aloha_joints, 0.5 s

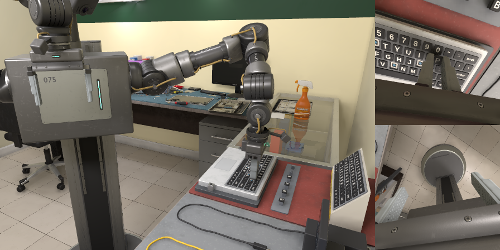R joints 145 4 -93 115 -62 49 -147, 317 1 1139, 0 0 -100, 0 -100 0, 110. L joints -21 112 -3 119 -58 6 -4, 342 543 856, 0 0 -100, 78 -63 0, 14. Torso joints 654. Base. Camera 1048 125 1304, -91 25 -33, 26 96 -1
[-0.367, 1.958, -0.055, 2.082, -1.014, 0.108, -0.076, 0.13, 2.525, 0.074, -1.616, 2.010, -1.075, 0.849, -2.570, 1.00, 0.654, 0.000, 0.000, 0.000]

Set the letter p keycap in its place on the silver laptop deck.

[-0.425, 1.960, -0.022, 2.093, -0.988, 0.085, -0.114, 0.00, 2.525, 0.074, -1.616, 2.010, -1.074, 0.849, -2.570, 1.00, 0.654, 0.000, 0.000, 0.000]
